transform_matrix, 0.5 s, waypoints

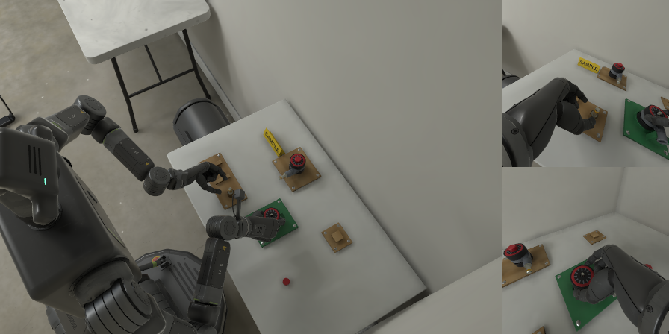R 471 -124 64, 52 34 -79, 56 -83 1, 36, tips 15 12 124, 15 79 125, 6 45 62, -10 42 56, -22 42 51. L 406 68 65, 43 -64 -64, -83 -56 0, 22, tips 15 -21 124, 15 -72 126, 6 -44 74, -10 -40 66, -21 -39 60. Base. Camera 150 -488 1303, 27 39 -88, 81 -59 -2
right matrix: 0.651 0.557 0.516 0.471 0.441 -0.830 0.340 -0.124 0.618 0.006 -0.786 0.064; gripper: 0.036; thumb: 0.015 0.012 0.124; index: 0.015 0.079 0.125; middle: 0.006 0.045 0.062; ring: -0.010 0.042 0.056; little: -0.022 0.042 0.051
left matrix: 0.358 -0.831 0.426 0.406 -0.532 -0.557 -0.638 0.068 0.767 0.002 -0.641 0.065; gripper: 0.022; thumb: 0.015 -0.021 0.124; index: 0.015 -0.072 0.126; middle: 0.006 -0.044 0.074; ring: -0.010 -0.040 0.066; little: -0.021 -0.039 0.060
base: 0.000 0.000 0.000

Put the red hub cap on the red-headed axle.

right matrix: 0.655 0.550 0.518 0.454 0.433 -0.835 0.339 -0.144 0.619 0.002 -0.785 0.083; gripper: 0.048; thumb: 0.015 0.004 0.124; index: 0.015 0.089 0.126; middle: 0.006 0.044 0.070; ring: -0.010 0.041 0.061; little: -0.022 0.040 0.055
left matrix: 0.361 -0.828 0.429 0.405 -0.533 -0.561 -0.634 0.068 0.765 0.000 -0.644 0.065; thumb: 0.015 -0.020 0.124; index: 0.015 -0.072 0.125; middle: 0.007 -0.043 0.074; ring: -0.010 -0.040 0.065; little: -0.021 -0.039 0.059
base: -0.001 0.000 0.000
